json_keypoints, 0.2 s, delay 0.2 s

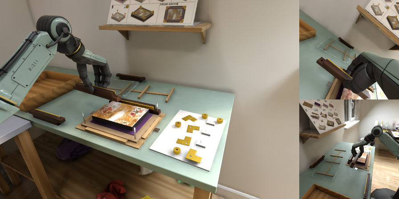R 439 -181 131, 1 0 -100, 89 -47 1, 17, tips 20 38 149, 28 74 150, 5 74 150, -16 73 145. Base. Camera -224 -425 411, 89 3 -46, 2 -100 -3
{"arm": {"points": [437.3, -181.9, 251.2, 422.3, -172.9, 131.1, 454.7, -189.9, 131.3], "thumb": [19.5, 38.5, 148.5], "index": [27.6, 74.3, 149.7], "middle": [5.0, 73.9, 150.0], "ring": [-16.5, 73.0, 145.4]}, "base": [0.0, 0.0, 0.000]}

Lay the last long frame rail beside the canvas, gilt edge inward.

{"arm": {"points": [361.2, -224.2, 256.8, 351.7, -219.3, 136.8, 371.4, -229.0, 136.8], "thumb": [17.4, 56.6, 142.5], "index": [27.1, 63.2, 146.5], "middle": [6.0, 67.9, 147.0], "ring": [-16.2, 70.4, 144.7]}}
